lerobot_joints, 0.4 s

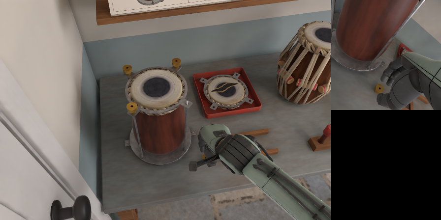R joints -41 -11 97 -23 -56 41, 424 227 57, 0 0 -100, 99 14 0, 31, tips 20 31 149, 31 81 150, 8 81 150, -13 48 79. Torso joints 760. Base. Camera 32 329 795, 61 4 -79, 2 -100 -3
{"j1.pos": -40.5, "j2.pos": -11.2, "j3.pos": 97.1, "j4.pos": -23.3, "j5.pos": -55.7, "j6.pos": 40.6, "grip.pos": 26, "thumb_x.pos": 19.7, "thumb_y.pos": 31.2, "thumb_z.pos": 148.6, "index_x.pos": 31.1, "index_y.pos": 80.6, "index_z.pos": 149.6, "middle_x.pos": 8.0, "middle_y.pos": 81.0, "middle_z.pos": 149.9, "ring_x.pos": -13.3, "ring_y.pos": 48.2, "ring_z.pos": 79.4, "t1.pos": 760.0, "forward.pos": 0.0, "left.pos": 0.0, "turn_left.pos": 0.0}

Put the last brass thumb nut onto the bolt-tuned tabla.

{"j1.pos": -40.1, "j2.pos": -9.7, "j3.pos": 92.7, "j4.pos": -23.9, "j5.pos": -52.9, "j6.pos": 41.6, "grip.pos": 27, "thumb_x.pos": 19.4, "thumb_y.pos": 30.7, "thumb_z.pos": 148.6, "index_x.pos": 31.2, "index_y.pos": 80.6, "index_z.pos": 149.6, "middle_x.pos": 8.1, "middle_y.pos": 81.4, "middle_z.pos": 150.1, "ring_x.pos": -13.3, "ring_y.pos": 48.2, "ring_z.pos": 79.5, "t1.pos": 760.0, "forward.pos": 0.0, "left.pos": 0.0, "turn_left.pos": 0.0}
